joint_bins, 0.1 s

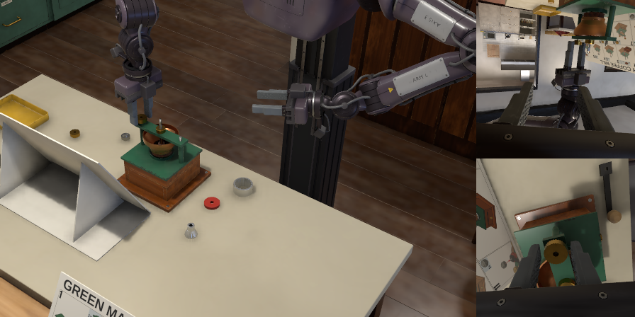R joints 100 33 -113 100 -71 5 69, 475 -137 178, 0 0 -100, -100 5 0, 35. L joints 51 84 -127 136 31 20 32, 283 81 229, 48 -87 -12, 88 48 0, 53. Torso joints 814. Base. Camera 1402 938 1200, -60 -49 -63, -65 76 3

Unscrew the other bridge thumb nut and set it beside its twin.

127 128 129 127 127 127 171 81 128 127 128 128 128 128 128 122 129 128 128 128
